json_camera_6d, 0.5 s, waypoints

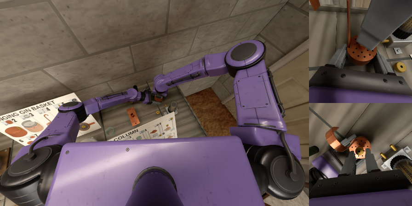R 34 -52 755, -2 26 96, 96 26 -5, 27. L 24 -33 815, 85 10 52, 14 90 -41, 66. Base. Head -2 66. Camera 752, 0 -41 -91
{"right": {"position": [0.034, -0.052, 0.755], "rotation": [0.263, -0.929, 0.260, 0.965, 0.259, -0.050], "gripper": 0.027}, "left": {"position": [0.024, -0.033, 0.815], "rotation": [0.510, -0.421, -0.750, 0.142, 0.901, -0.409], "gripper": 0.066}, "base": [0.000, 0.000, 0.000], "head": [-0.041, 1.144]}

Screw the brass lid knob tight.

{"right": {"position": [0.033, -0.055, 0.763], "rotation": [-0.616, -0.763, 0.194, 0.787, -0.590, 0.179], "gripper": 0.027}, "left": {"position": [0.024, -0.033, 0.815], "rotation": [0.510, -0.420, -0.751, 0.142, 0.902, -0.408], "gripper": 0.060}, "base": [0.000, 0.000, 0.000], "head": [-0.041, 1.144]}
